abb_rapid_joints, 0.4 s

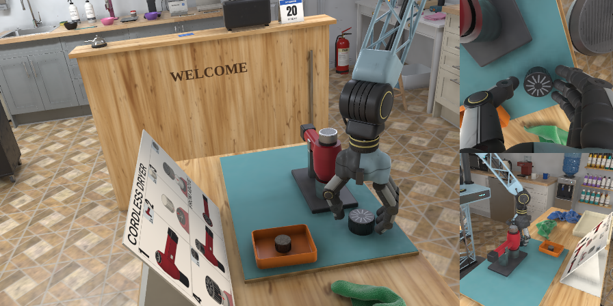R joints 30 48 44 115 -54 40 -111, 645 44 50, 0 0 -100, -94 34 0, 68, tips 0 -47 176, 30 44 178, 0 44 178, -30 45 178. Torso joints 575. Camera 861 810 634, 8 -88 -46, -99 -3 -10
MoveAbsJ [30.0,47.9,43.8,115.4,-53.8,39.6,-110.9], vmax, fine, tool0;
g_MoveTo 68.0;
Set_thumb [0.0,-46.9,175.8];
Set_index [30.3,44.1,177.7];
Set_middle [0.0,44.5,178.0];
Set_ring [-30.3,44.8,177.7];
Set_torso [574.7];

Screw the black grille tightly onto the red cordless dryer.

MoveAbsJ [29.8,48.2,43.4,115.4,-54.2,39.2,-110.5], vmax, fine, tool0;
g_MoveTo 36.6;
Set_thumb [0.0,-33.3,175.4];
Set_index [30.3,31.7,177.3];
Set_middle [0.0,31.4,177.7];
Set_ring [-30.3,32.4,177.3];
